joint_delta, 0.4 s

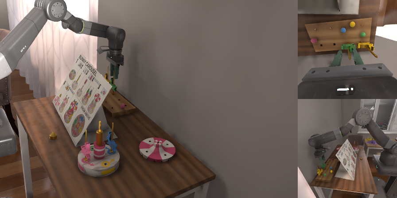R joints -17 61 45 0 74 17, 734 145 942, 0 0 -100, -1 100 0, 35. Torso joints 478. Base. Camera 10 -1172 1570, 53 72 -45, 83 -55 10

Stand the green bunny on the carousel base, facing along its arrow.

R500503500500497505465 B500500500
